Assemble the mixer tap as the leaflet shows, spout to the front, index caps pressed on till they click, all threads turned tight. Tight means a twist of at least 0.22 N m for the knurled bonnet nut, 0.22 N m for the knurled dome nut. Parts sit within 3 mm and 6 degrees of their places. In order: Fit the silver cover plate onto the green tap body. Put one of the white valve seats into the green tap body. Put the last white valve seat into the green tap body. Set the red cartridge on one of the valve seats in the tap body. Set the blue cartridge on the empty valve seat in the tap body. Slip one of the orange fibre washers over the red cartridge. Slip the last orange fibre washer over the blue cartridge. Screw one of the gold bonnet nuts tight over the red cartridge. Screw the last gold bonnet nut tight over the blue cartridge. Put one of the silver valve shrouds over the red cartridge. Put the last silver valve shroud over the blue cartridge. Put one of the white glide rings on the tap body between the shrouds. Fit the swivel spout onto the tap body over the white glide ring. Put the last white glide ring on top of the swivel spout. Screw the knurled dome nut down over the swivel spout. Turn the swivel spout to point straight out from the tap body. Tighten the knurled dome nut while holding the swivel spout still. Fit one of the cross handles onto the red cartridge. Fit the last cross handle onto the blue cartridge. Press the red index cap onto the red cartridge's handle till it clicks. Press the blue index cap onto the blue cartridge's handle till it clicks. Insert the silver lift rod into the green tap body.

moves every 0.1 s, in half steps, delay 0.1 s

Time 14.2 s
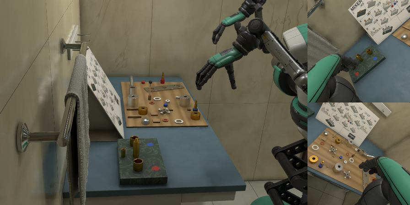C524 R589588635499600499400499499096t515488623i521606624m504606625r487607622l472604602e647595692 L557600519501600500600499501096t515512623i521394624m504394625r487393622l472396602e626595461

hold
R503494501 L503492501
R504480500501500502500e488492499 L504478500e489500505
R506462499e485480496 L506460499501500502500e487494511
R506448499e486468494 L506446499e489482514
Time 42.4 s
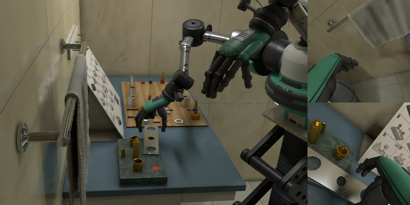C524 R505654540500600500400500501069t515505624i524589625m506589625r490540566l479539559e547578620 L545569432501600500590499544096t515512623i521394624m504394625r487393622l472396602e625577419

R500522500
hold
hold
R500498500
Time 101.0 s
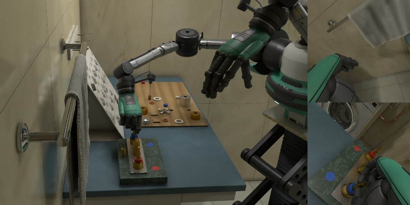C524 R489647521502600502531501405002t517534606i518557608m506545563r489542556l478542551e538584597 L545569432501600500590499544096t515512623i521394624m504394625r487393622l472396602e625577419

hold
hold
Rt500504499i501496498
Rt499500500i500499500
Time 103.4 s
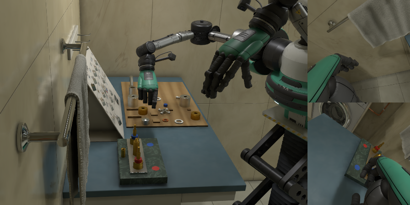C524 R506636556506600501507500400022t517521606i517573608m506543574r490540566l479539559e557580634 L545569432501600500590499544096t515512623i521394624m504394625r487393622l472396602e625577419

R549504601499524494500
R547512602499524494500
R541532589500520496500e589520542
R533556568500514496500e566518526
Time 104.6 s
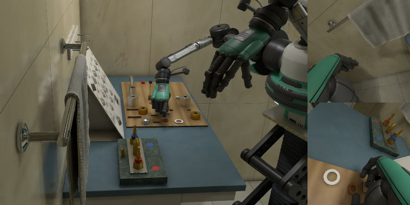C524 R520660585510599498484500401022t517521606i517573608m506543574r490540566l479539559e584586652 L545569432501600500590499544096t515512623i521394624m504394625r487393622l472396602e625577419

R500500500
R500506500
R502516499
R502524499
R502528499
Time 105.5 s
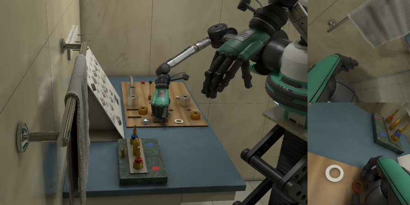C524 R520667585510599498484500401022t517521606i517573608m506543574r490540566l479539559e581586650 L545569432501600500590499544096t515512623i521394624m504394625r487393622l472396602e625577419

hold
Rt500503500i500497500
Rt501508500i501492500
Rt501512500i501488500
Ri501488500
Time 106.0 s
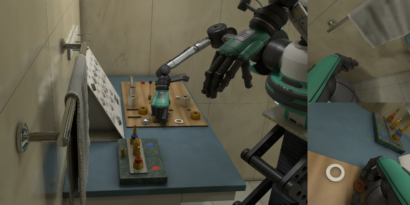C524 R520667585510599498484500401017t517524606i517569607m506543574r490540566l479539559e581586650 L545569432501600500590499544096t515512623i521394624m504394625r487393622l472396602e625577419

Rt500503501i499500500
Rt500498498i501498498m500500499r500500499
Rt500500497i501496497m500500497r500500497l500500497
Rl501500497
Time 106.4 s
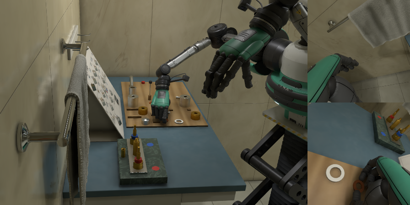C524 R520667585510600498484500401012t517528607i517565608m506543574r490540566l479539559e581586650 L545569432501600500590499544096t515512623i521394624m504394625r487393622l472396602e625577419

Rt500504499i500495499m500500497r500500497
Rm500500497r500500497l501501498
Rt500503499m500500497l500500498
Rm500500497r500500497l500500498
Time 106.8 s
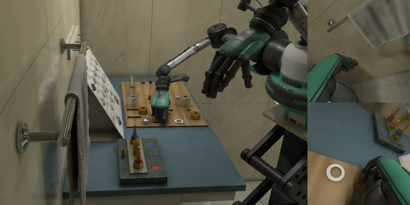C524 R520667585510599498484500401012t517527606i518564608m506543570r490540562l479540556e581586650 L545569432501600500590499544096t515512623i521394624m504394625r487393622l472396602e625577419

Rm500500497l500500498
R500500500m500500497r500501497l500501498
R500488500
R500472500m500501497r500501498l500501498
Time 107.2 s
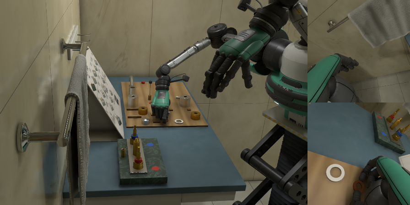C524 R520667585510599498484500401011t518527606i518564608m506543566r490540559l478540553e581586650 L545569432501600500590499544096t515512623i521394624m504394625r487393622l472396602e625577419

R499448498
R498432492
R492430469m500501499r500501499l500501499
R485440441
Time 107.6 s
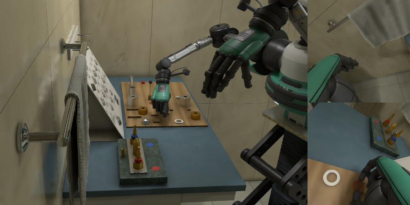C524 R520658584510600498484500401012t518527606i517564608m506544563r490541557l478541551e584586652 L545569432501600500590499544096t515512623i521394624m504394625r487393622l472396602e625577419

R478458413
R474474399r500501499
R471484394
R472486391e419484446
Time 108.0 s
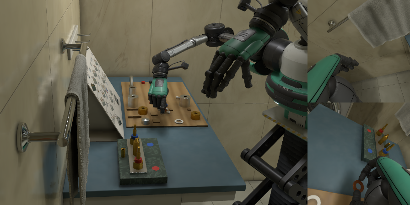C524 R516649568510599498484500401012t518527606i517565608m506545563r490542556l478542551e574584647 L545569432501600500590499544096t515512623i521394624m504394625r487393622l472396602e625577419

R473486393500500500500
R471484394
R473486393
R472486391
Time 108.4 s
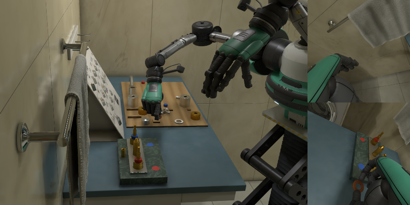C524 R510646546511599499484500401012t518527606i517565608m506545563r490543556l478542551e557581634 L545569432501600500590499544096t515512623i521394624m504394625r487393622l472396602e625577419

R470484392
R471486394e449484412
R471484394
R470484392
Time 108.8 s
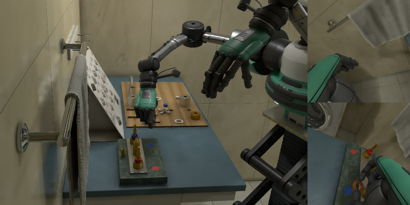C524 R504643523511599499484500401012t518527606i517565608m506545563r490543556l478542551e545578617 L545569432501600500590499544096t515512623i521394624m504394625r487393622l472396602e625577419

R471486394
R471486394
R471486398e485496396
R473488407e493496399
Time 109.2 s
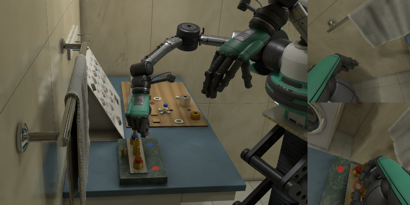C524 R498639500512599498484500401012t518527606i517565608m506545563r490543556l478542551e538578596 L545569432501600500590499544096t515512623i521394624m504394625r487393622l472396602e625577419

R479488428500502504500e498502421
R486494453
R492496479
hold
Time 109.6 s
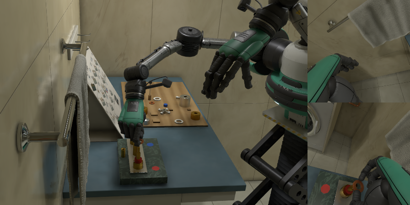C524 R494638484511599499484500401012t518527606i517565608m506545563r490543556l478542551e537578578 L545569432501600500590499544096t515512623i521394624m504394625r487393622l472396602e625577419

hold
hold
R500510500
R501518497
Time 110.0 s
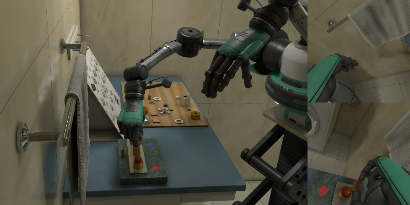C524 R494637484510599498483500401012t518527606i517565608m506545563r490543556l478542551e537578578 L545569432501600500590499544096t515512623i521394624m504394625r487393622l472396602e625577419

R501522497
R502520499
R503524501
R501526502
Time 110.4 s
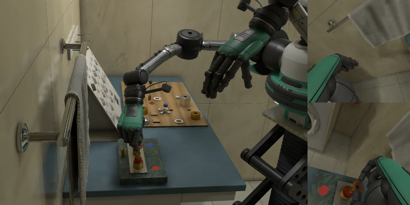C524 R494642483510599498483500401012t518527606i517565608m506545563r490543556l478542551e537580577 L545569432501600500590499544096t515512623i521394624m504394625r487393622l472396602e625577419

R500526500
R500528500
R500528500
R500524500i501494497
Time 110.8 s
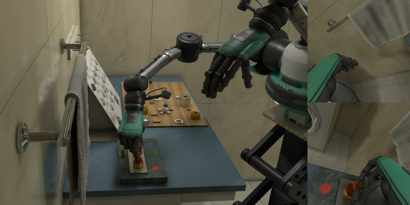C524 R494647483510599498483500401012t518527606i517565608m506545563r490543556l478542551e537584577 L545569432501600500590499544096t515512623i521394624m504394625r487393622l472396602e625577419

R500514500
R500504500
hold
hold
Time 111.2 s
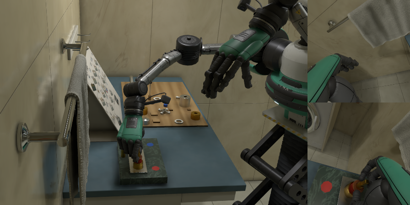C524 R494651483510599498483500401012t518527607i517564608m506545563r490543556l478542551e537585576 L545569432501600500590499544096t515512623i521394624m504394625r487393622l472396602e625577419

hold
hold
Rt500501500i501497499
Rt499500500i500499500
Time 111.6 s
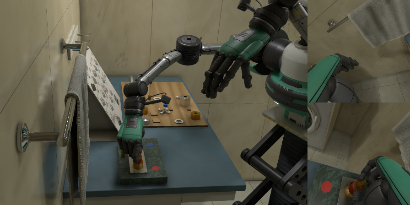C524 R494651483510599498483500401012t518527607i517564608m506545563r490543556l478542551e537585576 L545569432501600500590499544096t515512623i521394624m504394625r487393622l472396602e625577419

Rt500499500i500501500
Rt500498500i500502500
Rt500497500i499504500m500500501
Rt500497500i499505500m500499505r500500503l501498503
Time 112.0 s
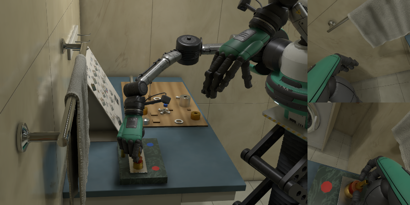C524 R494651483510599498483500401014t517526607i518566608m506545563r490543556l478542551e537585576 L545569432501600500590499544096t515512623i521394624m504394625r487393622l472396602e625577419

Rm500498507r500499504l500499503
Rm500498508r500498507l501498506
R501490502m500500506r500499504l500499504
R501474502r499501503e499482503
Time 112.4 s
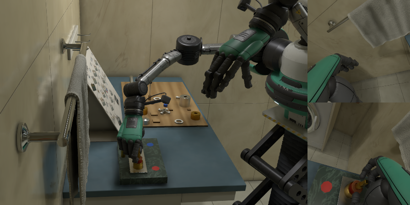C524 R494651483510599498483500401018t517523607i517570608m506543571r490541562l478540556e537585576 L545569432501600500590499544096t515512623i521394624m504394625r487393622l472396602e625577419

R502452508500498500500t499498500i500502500m500501502r500500502l500500502e499470512
R501434521r500500502e498464528
R504436549500492500500m500500501e497468550
R507454579500482500500i500501499r500499501l501500501
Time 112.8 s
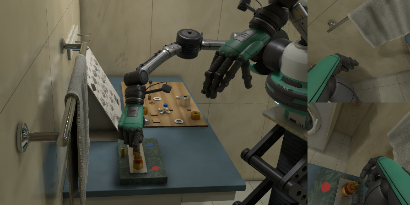C524 R494640486510600498485500401021t517522607i517572608m506544574r490541564l478540558e537580579 L545569432501600500590499544096t515512623i521394624m504394625r487393622l472396602e625577419

R508476600499476498500r500499501
R509492611501476497500r500499501
R509498611501476497500e515504582
R509500611501476497500e519502575
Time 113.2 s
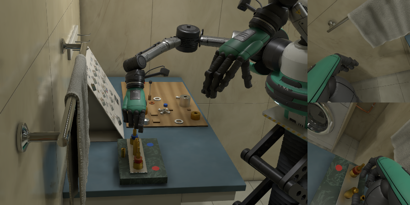C524 R496636507510600500500500400022t516521607i517573607m506544574r490540566l479540559e538579596 L545569432501600500590499544096t515512623i521394624m504394625r487393622l472396602e625577419

R509500611499476498500e521506572
R510500613500476500500e525508570
R510502613502476499500e526506563
R509502611501478497500e528506558
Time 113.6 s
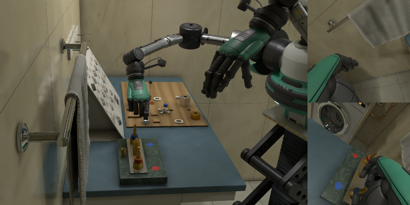C524 R498635530509600501517500401022t516521607i517573607m506544574r490540566l479540559e543579611 L545569432501600500590499544096t515512623i521394624m504394625r487393622l472396602e625577419

R509502611501478497500e527506551
R509500611501476497500e526504545
R510500613502476499500e528506544
R508500614502476499500e528504540
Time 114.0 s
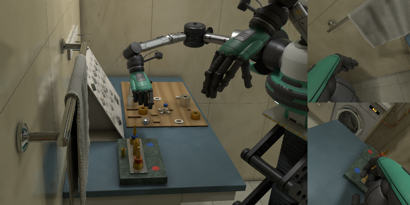C524 R500636553509600503533499405022t516521607i517573607m506544574r490540566l479540559e549580623 L545569432501600500590499544096t515512623i521394624m504394625r487393622l472396602e625577419

R507500612502476499500e525504534
R507500612501476497500e525500530
R510502613501476497500
R507498612500476500500
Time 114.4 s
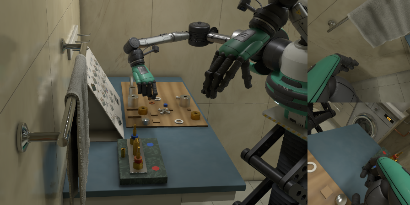C524 R502636577509600505548500412022t516521607i517573607m506544574r490540566l479540559e555581631 L545569432501600500590499544096t515512623i521394624m504394625r487393622l472396602e625577419

R507500612502478499500
R507500612502478499500
R510500613502476499500
R510500613502476499500
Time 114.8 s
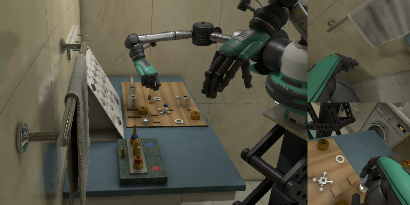C524 R503636600508600506561500421022t516521607i517573607m506544574r490540566l479540559e560582636 L545569432501600500590499544096t515512623i521394624m504394625r487393622l472396602e625577419

R509506611502476499500
R508516609502474499500
R507534597502476499500
R504556573502484499500
